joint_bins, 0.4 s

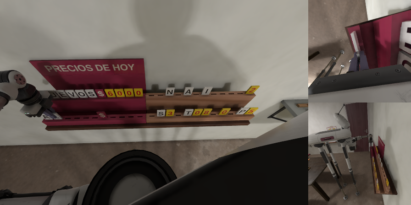R joints -78 94 88 89 86 92 101, 709 309 937, 0 -1 -100, 93 -37 0, 5. Torso joints 643. Base. Head -23 52. Camera 239 -29 1428, 56 -24 -79, -39 -92 0

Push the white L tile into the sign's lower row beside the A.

128 128 128 128 128 129 127 37 128 128 128 128 128 128
